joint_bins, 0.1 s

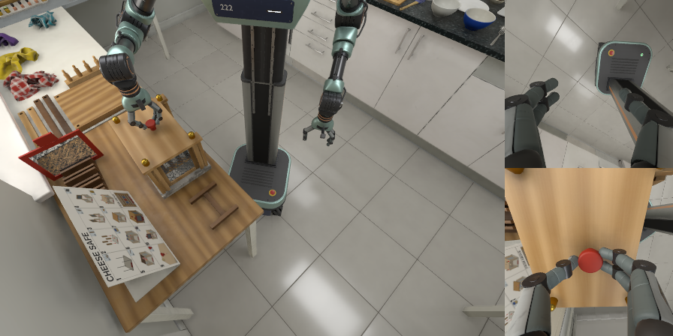R joints -14 42 126 42 -103 -118, 333 -346 1058, 0 0 -100, -79 62 0, 28, tips 0 -22 145, 12 22 146, -12 24 146. L joints -48 12 108 9 -60 94, 114 289 829, 0 0 -100, 1 -100 0, 90, tips 0 54 145, 12 -53 147, -12 -53 147. Torso joints 932. Base. Camera 840 152 1734, -50 -12 -86, -20 98 -2

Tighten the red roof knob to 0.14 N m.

128 128 128 128 127 170 28 128 128 128 128 128 128 128 128 128 128 128 128 128 128 128 182 128 128 128 128 128 128 128 128 128 128 128 128 128
